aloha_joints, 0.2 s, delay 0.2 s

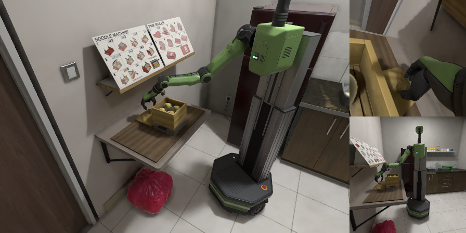R joints 34 19 58 -59 16, 645 -388 107, -5 -10 -99, 91 -41 0, 36, tips 15 21 124, 24 72 125, 6 73 125, -10 40 66. Torso joints 822. Base. Camera 995 727 828, -36 -74 -57, -90 45 -1
[0.589, 0.334, 1.015, -1.028, 0.275, 0.38, 0.015, 0.021, 0.124, 0.024, 0.072, 0.125, 0.006, 0.073, 0.125, -0.010, 0.040, 0.066, 0.822, 0.000, 0.000, 0.000]

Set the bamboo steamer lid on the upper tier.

[0.592, 0.331, 0.973, -0.986, 0.280, 0.38, 0.015, 0.021, 0.124, 0.023, 0.072, 0.125, 0.007, 0.073, 0.125, -0.010, 0.040, 0.066, 0.822, 0.000, 0.000, 0.000]
